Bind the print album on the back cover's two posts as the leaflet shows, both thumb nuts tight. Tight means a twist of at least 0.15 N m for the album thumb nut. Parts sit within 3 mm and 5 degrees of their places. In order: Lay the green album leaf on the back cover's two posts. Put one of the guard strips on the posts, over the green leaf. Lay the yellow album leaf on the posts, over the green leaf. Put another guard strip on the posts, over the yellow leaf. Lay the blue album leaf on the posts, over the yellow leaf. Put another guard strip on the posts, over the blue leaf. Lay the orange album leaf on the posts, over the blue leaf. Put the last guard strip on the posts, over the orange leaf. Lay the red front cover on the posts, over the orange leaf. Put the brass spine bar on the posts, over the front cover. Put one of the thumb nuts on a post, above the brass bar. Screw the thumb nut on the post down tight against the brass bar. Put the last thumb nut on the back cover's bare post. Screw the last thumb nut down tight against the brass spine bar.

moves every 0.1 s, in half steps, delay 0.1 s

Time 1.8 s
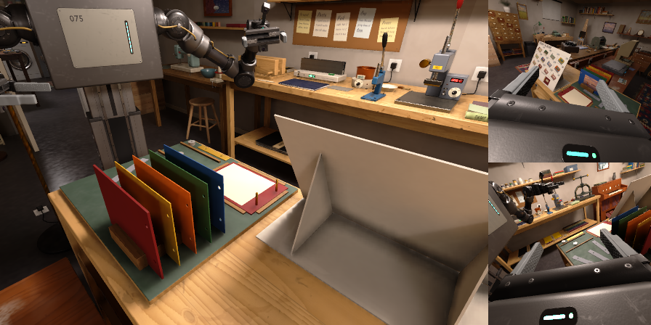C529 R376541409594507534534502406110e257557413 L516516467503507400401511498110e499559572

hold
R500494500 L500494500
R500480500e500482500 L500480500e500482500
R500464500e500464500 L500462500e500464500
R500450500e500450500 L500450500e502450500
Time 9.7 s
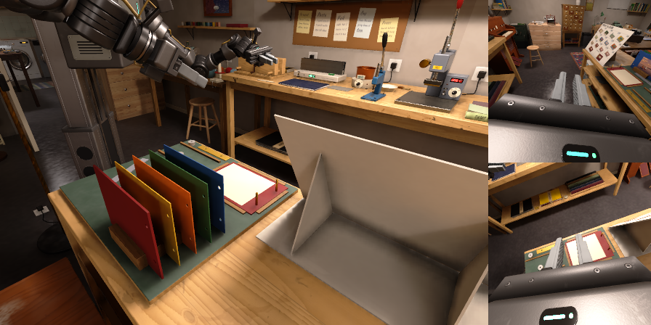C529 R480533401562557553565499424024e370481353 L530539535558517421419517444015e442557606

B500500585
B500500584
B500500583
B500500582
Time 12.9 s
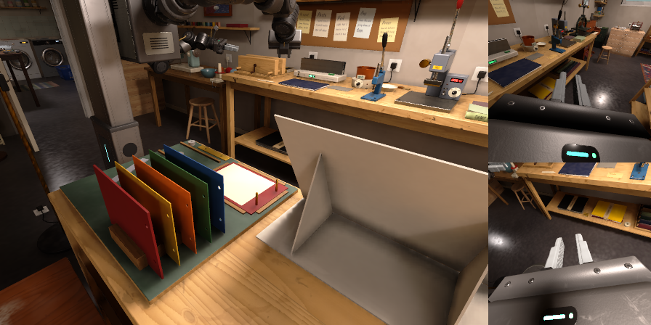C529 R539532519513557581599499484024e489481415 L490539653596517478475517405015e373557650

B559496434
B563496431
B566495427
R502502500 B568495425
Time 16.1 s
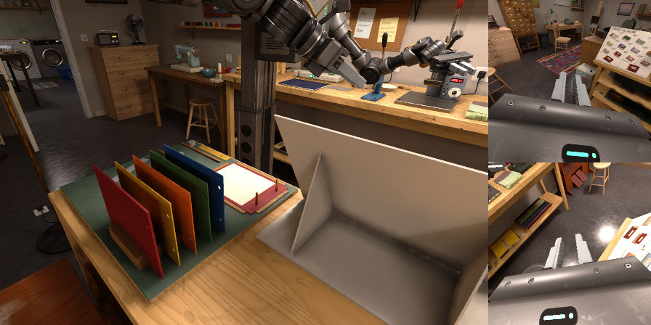C529 R562532397582558503504499400024e451481423 L684539471497517402402517506015e657557586

L496500496 B500499446
B500499440
B500499434
B500499428
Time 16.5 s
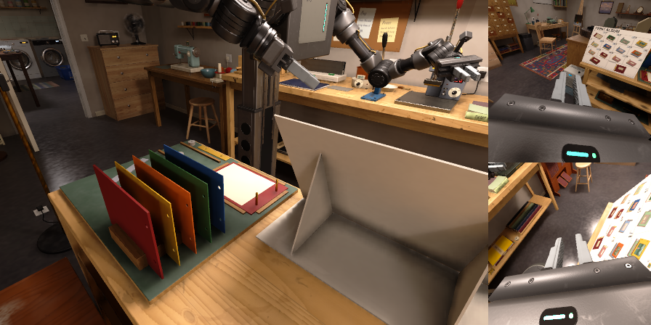C529 R536532395581557489487499401024e433481439 L669539447480517403404517522015e661557567

R498500502 L498498500 B499499424
B499499421
B499499420
B499499419
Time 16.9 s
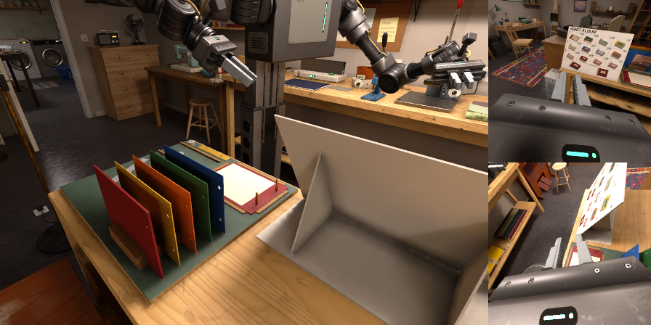C529 R501532400577557471465499406024e411481466 L642539421459517410412517544015e662557540

B499499423
B499499428
B499499434
B499499440
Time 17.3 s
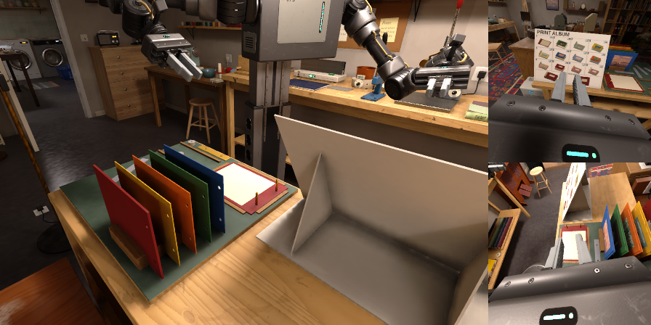C529 R468532413568557455445499417024e394481498 L610539401440517422424517562015e656557512

B499499446
L502500500 B499499456
R502500498 L504500500 B499498466
B499498477
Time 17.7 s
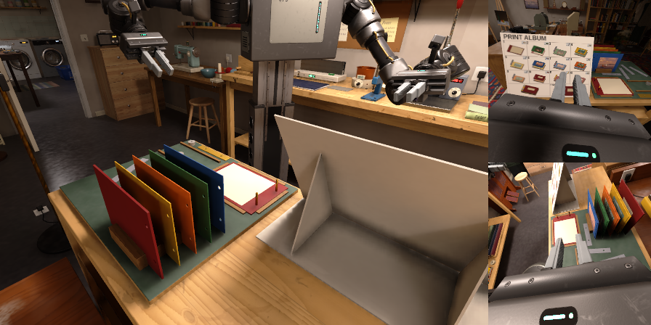C529 R448532426561557445433499426024e388481523 L586539393429517432434517573015e649557494

B499498489
R504498498 L506500500
L504500502
hold
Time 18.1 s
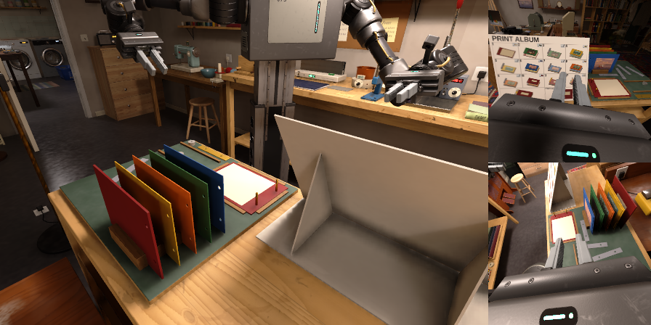C529 R444532429559557443431499428024e387481529 L582539392427517434436517575015e646557490

hold
hold
hold
R502500500
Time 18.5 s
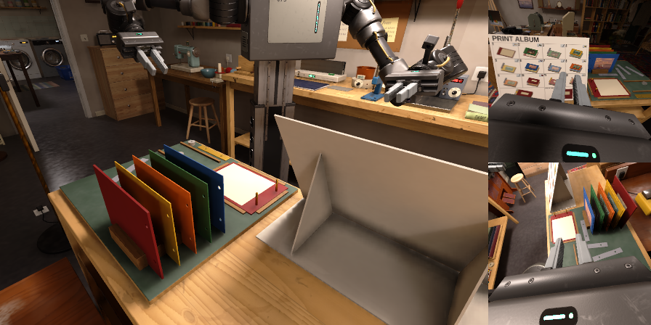C529 R444532429559557443431499428024e387481529 L582539392427517434436517575015e647557490

hold
hold
hold
R497508492498502498500 L492508497502502498500 B500500500
R493520481496502496500 L482520495502506494500
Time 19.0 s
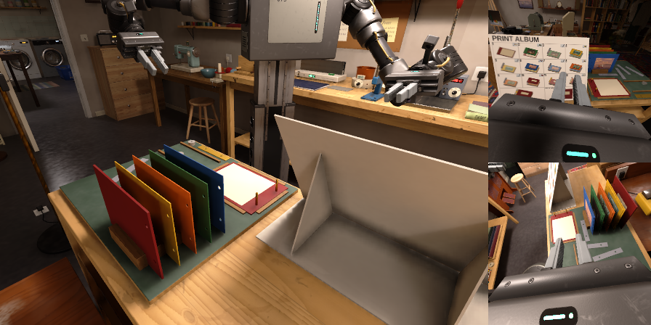C529 R445532429559557443431499428024e387481529 L582539392427517434436517575015e647557490

R489538463495504492500 L467536490507510490500
R484552447493504489500 L455552485509514489500
R481566426493504489500 L441568480511518485500
R478570412495504492500 L433578477513520481500
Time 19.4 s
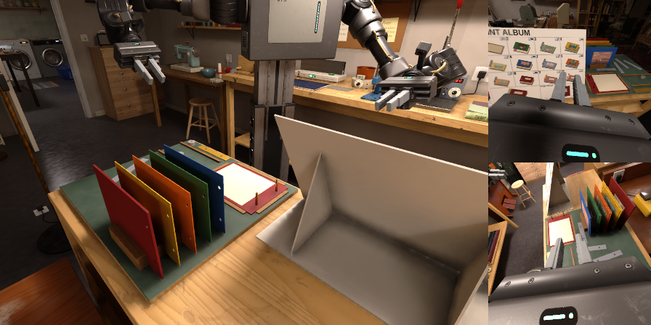C529 R443539423560552440429500429024e386484524 L576546391424523439442518580015e644555486

R479570404498502498500 L431582479514522479500
R483564401502498506500 L433582479514522479500
R491558403505494510500 L439574482513520481500
R498552410505494512500 L449562484511518485500
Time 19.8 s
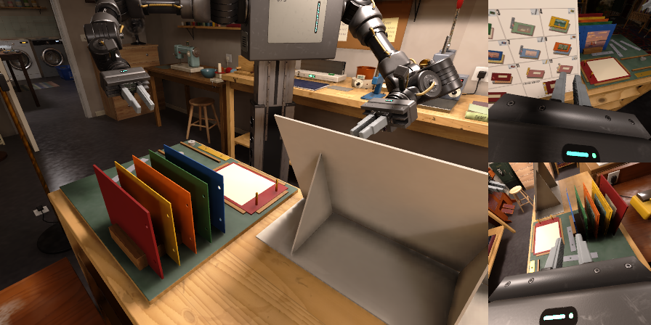C529 R439552404561550439429501430024e387490505 L563561386420538454457517589015e637547476

R505544426505496510500 L463544489507512488500
R512536443503496508500 L476530492505508492500
R515524465502498506500 L490514497
R515514481
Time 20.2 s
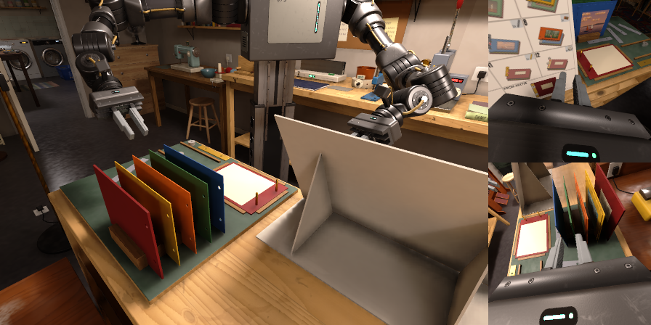C529 R439562389560556444432499426024e392497488 L555571384420547464467515593015e628540468

R509506493
hold
R500500500
hold
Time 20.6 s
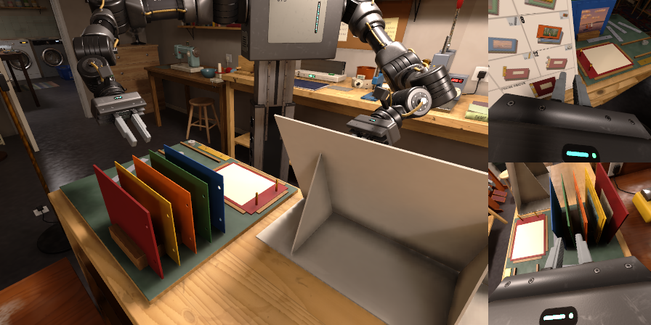C529 R441564386559557444432498426024e394498485 L555572384420548464467515593015e628539467

hold
hold
R509508493
R519520481502500500500
R532534466
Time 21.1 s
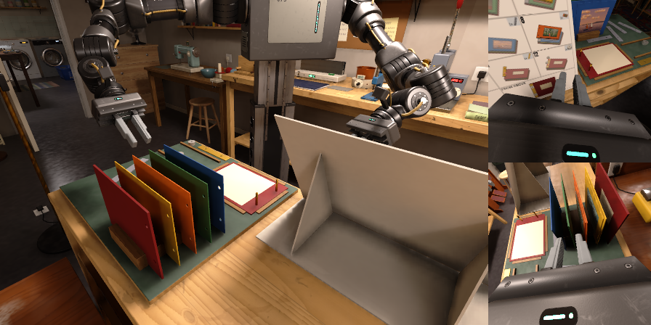C529 R442565385559557444432498426024e394498484 L554572384420548464467515593015e628539467

R541542459502500498500
R539540461
R532532468e525518460
R524522480e518508473
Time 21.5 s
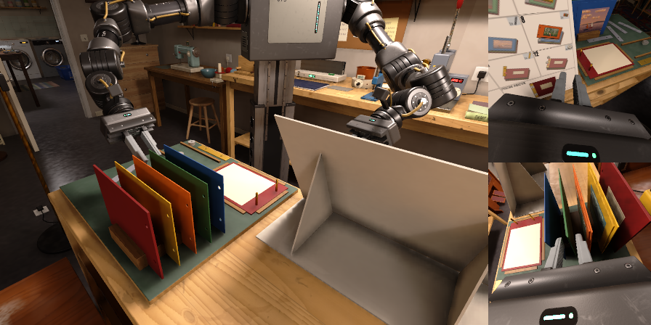C529 R449573378560557445432500426024e399503475 L555572383420548464467515593015e628539467

R515512487
hold
R502502498
hold
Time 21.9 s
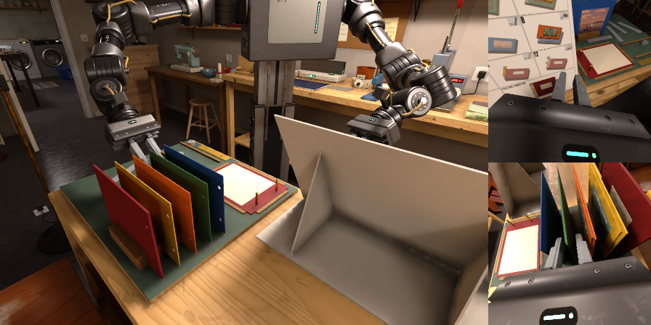C529 R452575375560557444432499426024e401505471 L555572383420548464467515593015e628539467

R502500500500500500476
hold
hold
hold
hold
